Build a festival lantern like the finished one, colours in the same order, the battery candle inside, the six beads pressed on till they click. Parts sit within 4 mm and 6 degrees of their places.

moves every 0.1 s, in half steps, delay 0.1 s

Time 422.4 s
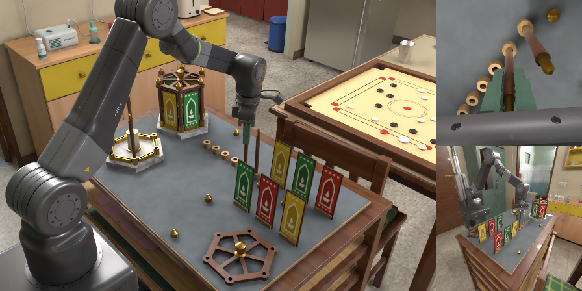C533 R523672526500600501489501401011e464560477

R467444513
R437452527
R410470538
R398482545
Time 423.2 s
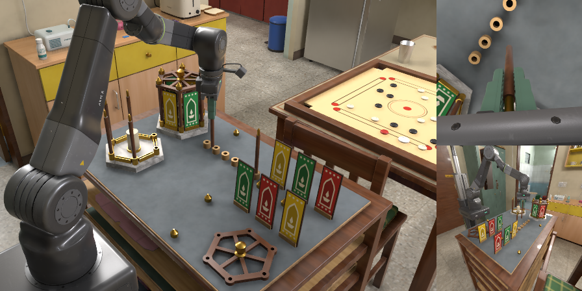C533 R494658539500600500489500401011e445551476

R398494545
R398494545
R397494544
R398496542
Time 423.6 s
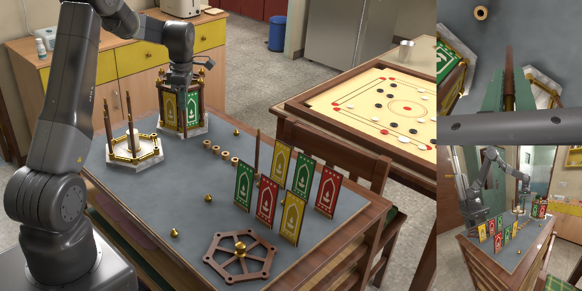C533 R471657550500600500489500401011e435550479

R403500541
R421504535
R441508526
R467514513
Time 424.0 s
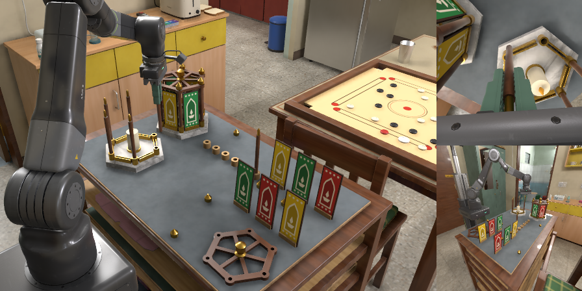C533 R451658559500600500489500401011e425552483

R485520504
R496514498
hold
R500498497500500500500
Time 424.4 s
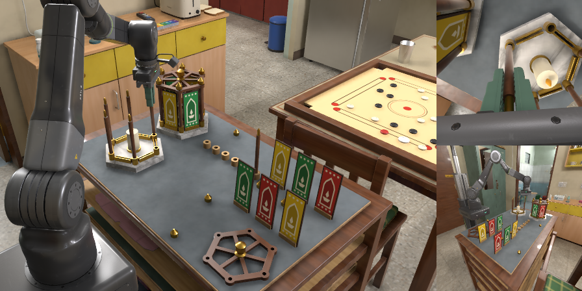C533 R446661561500600500489500401011e423554485

hold
hold
R499498496
R499502496
R499506496
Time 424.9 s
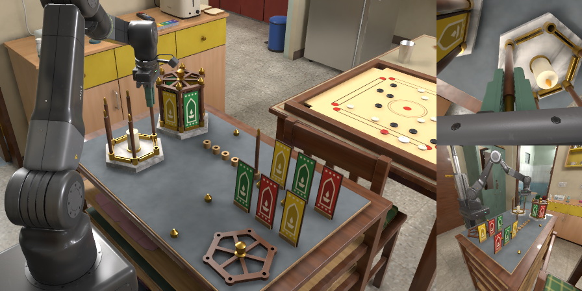C533 R446661561500600500489500401011e423554485

R500512497
R500518497
R499522496
R499522496
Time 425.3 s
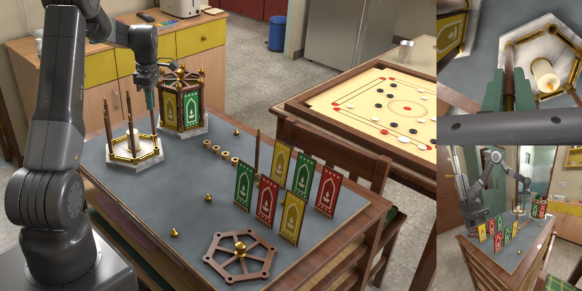C533 R446665561500600500489500401011e423555486

R500518497
R500510497
hold
hold
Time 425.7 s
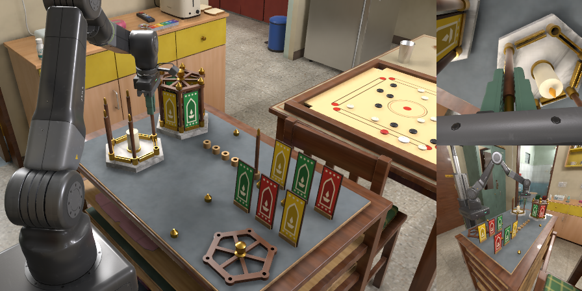C533 R446668561500600500489500401011e424556488

hold
hold
hold
R502498496
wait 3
R500498497499500498517
hold
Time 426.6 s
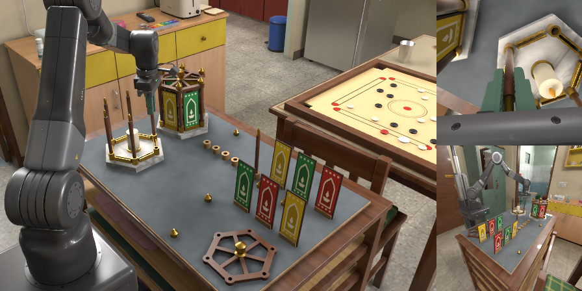C533 R446668561500600501489500401011e424556488

hold
hold
hold
hold
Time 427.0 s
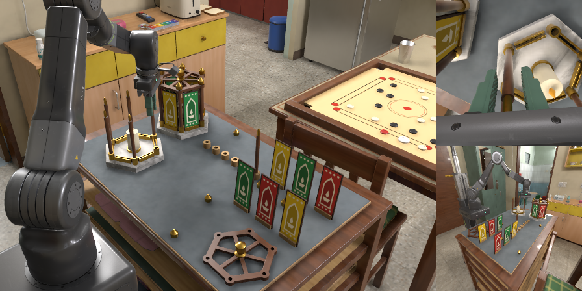C533 R447668561500600500489500401028e424556488

R499492498
R500478497
R500452497
R502424496500500500503
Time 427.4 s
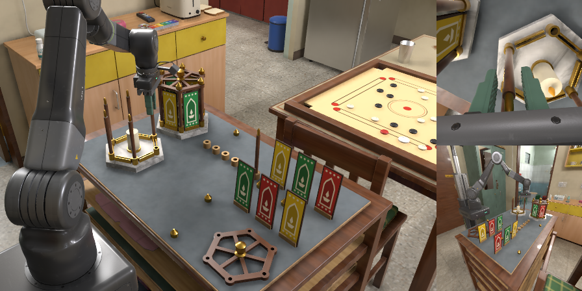C533 R446666561500600500489500401028e424555487

R522422485
R556444468
R585468453
R597484449
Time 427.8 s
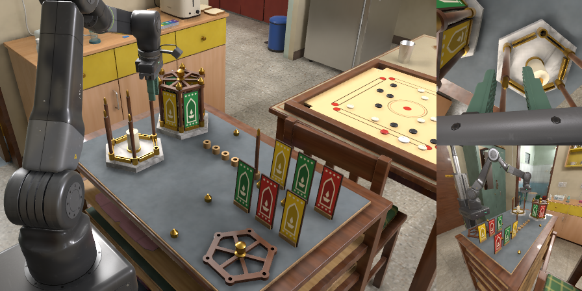C533 R452652558500600500489500401031e426550480

R597492448
R596496447
R596496447
R596496447
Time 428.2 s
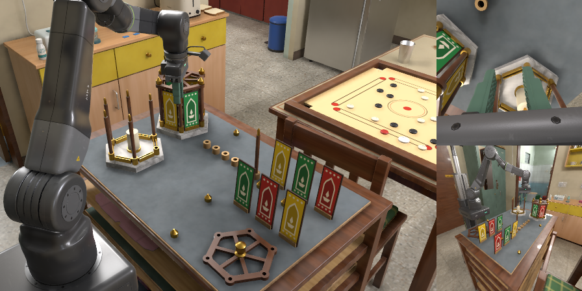C533 R473650547500600500489500401031e435548475

R596498447
R597500449
R597500449
R597500449
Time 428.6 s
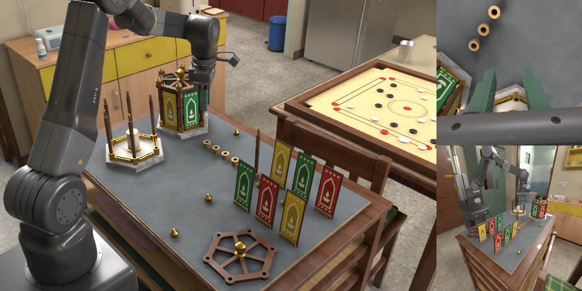C533 R494650536500600500489500401031e444548471

R596502447
R596504447
R591506451
R582508455
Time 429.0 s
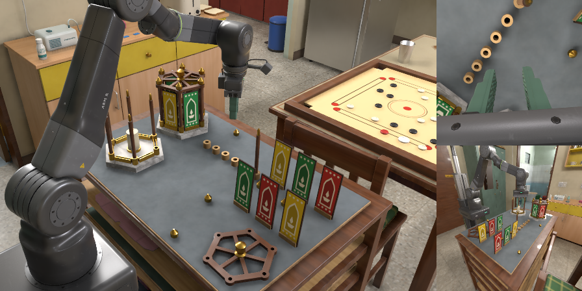C533 R515651525500600500489500401031e455550469

R564512465
R543512476
R522510485
R506504495
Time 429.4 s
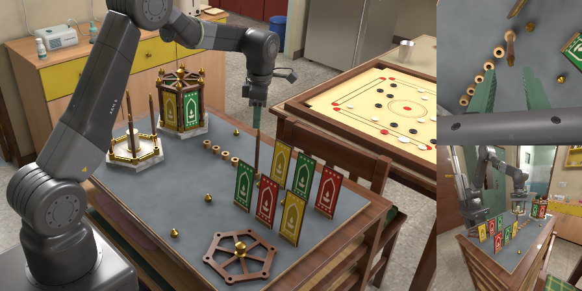C533 R530653518500600500489500401031e463554468

hold
hold
R499498498
R499500498
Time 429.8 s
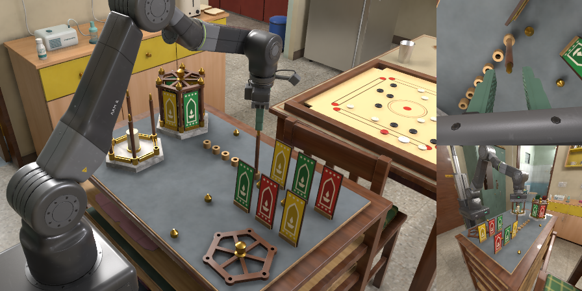C533 R531654518500600500489500401031e464554468

R499510498
R499524498
R499546498
R499562498
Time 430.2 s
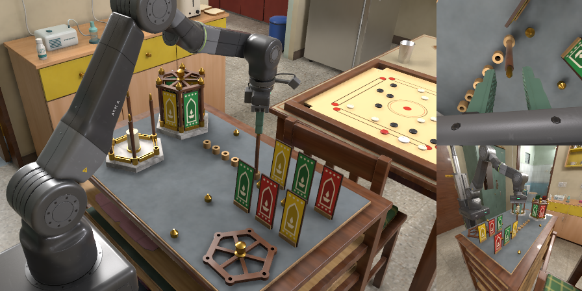C533 R531658518500600500489500401031e465555469

R497562500
R497550500
R498536497
R499526498
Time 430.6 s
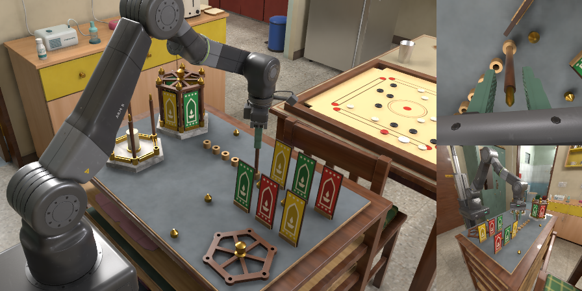C533 R531670518500600500489500401031e468559472

R499514498
hold
hold
R499498498500500500469
R499498498
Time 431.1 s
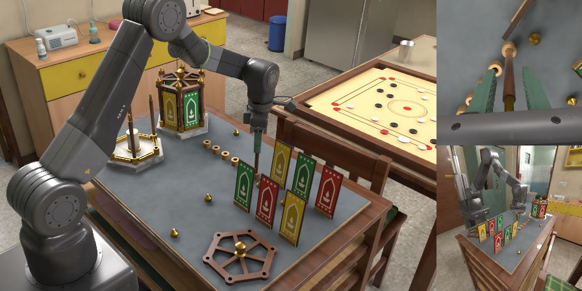C533 R531673517500600500489500401031e469561473

hold
hold
hold
hold
R499496498
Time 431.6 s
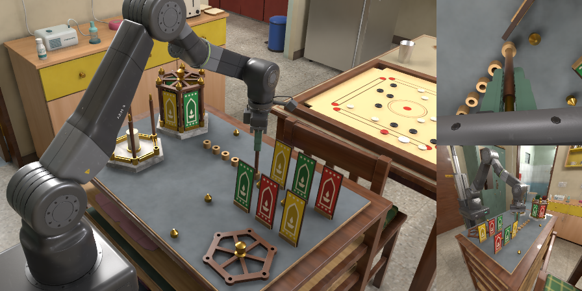C533 R531673517500600500489500401011e469561473

R499484498
R497468500
R484450502
R468444508
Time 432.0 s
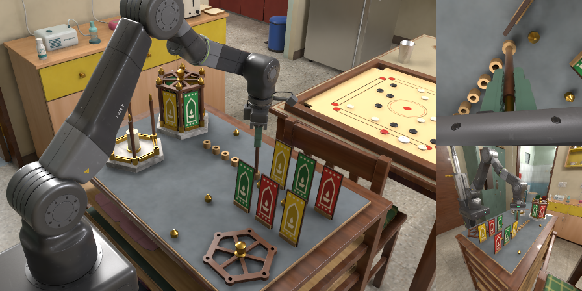C533 R530669518500600500489500401011e468559472

R437452517
R409468527
R393480529
R391486530
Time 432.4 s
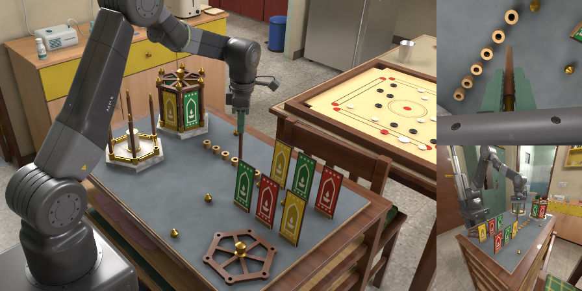C533 R515660522500600500489500401011e458552470

R391490530
R393490529
R393492529
R393492529501500502500
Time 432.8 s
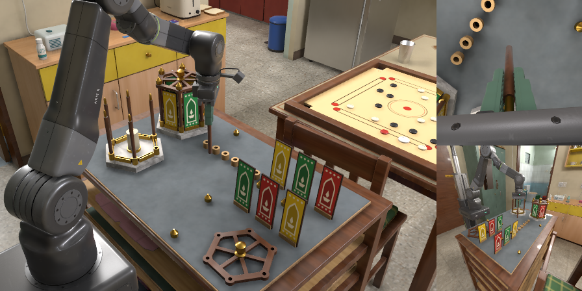C533 R492658529501600500489500401011e445547470

R393494529
R393496529
R394498531
R400498528
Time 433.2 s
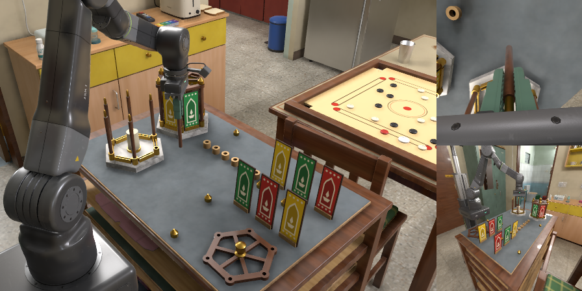C533 R469657536500600500488500401011e434544470

R418504522
R438508516
R465516507
R486520501
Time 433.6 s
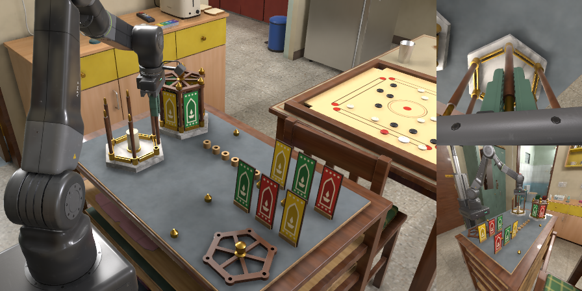C533 R452658541500600500489500401011e426544471

R496514498
hold
hold
hold
R500500497
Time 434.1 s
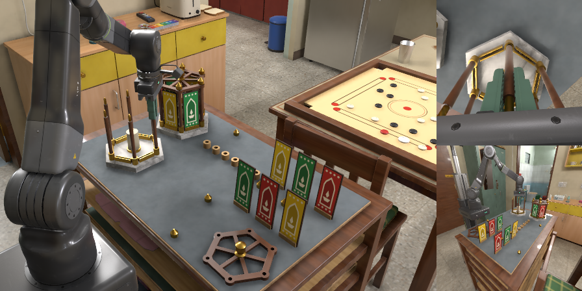C533 R451661541500600500489500401011e425545473

hold
R499506498
R500512497
R500520497
R500522497
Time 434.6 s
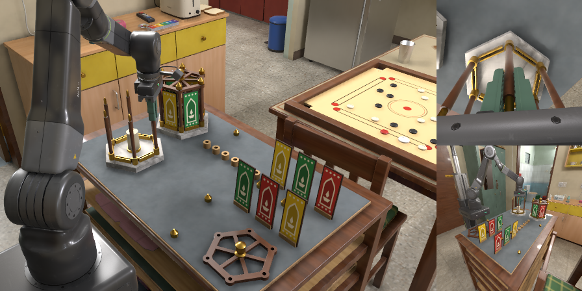C533 R451663541500600500489500401011e425546474

R500522497
R500518497
R500510497
hold
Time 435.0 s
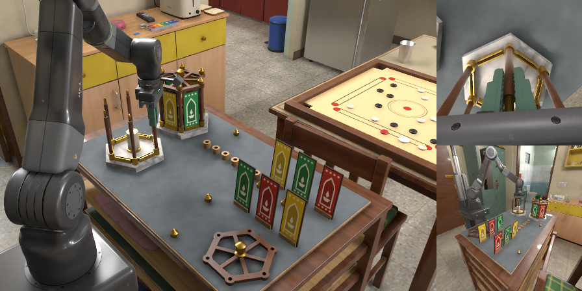C533 R451668541500600500489500401011e426547477

hold
R500498497500500500517
hold
hold
hold
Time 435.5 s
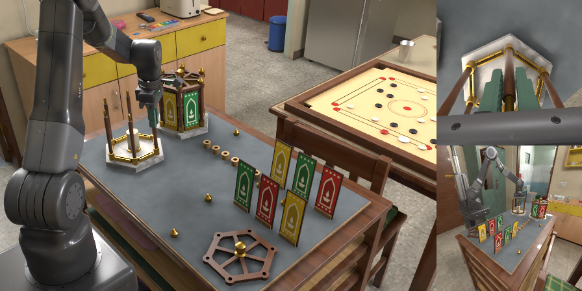C533 R451668541500600500489500401025e426548477

hold
hold
R499492498
R499478498
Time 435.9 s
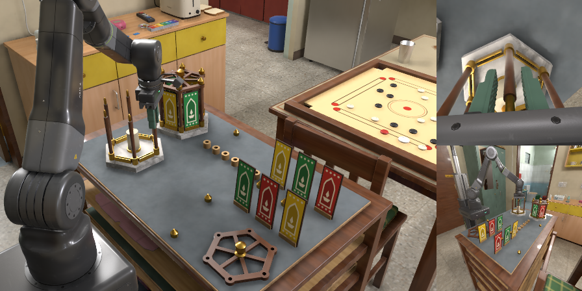C533 R451668541500600500489500401028e426548477

R500456497
R499430496
R520426489500504500514
R557446478500512500500
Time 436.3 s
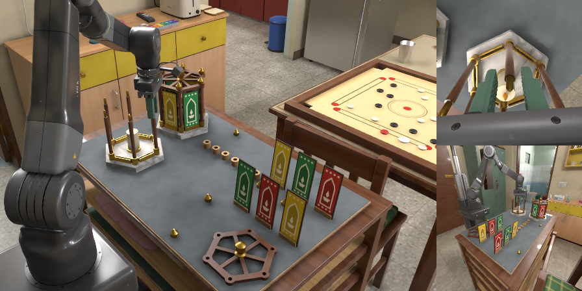C533 R451657541500600500488500401028e425544472

R585472468500518500500
R597488464500520500500
R599496464500522500500
R601502463500522500500
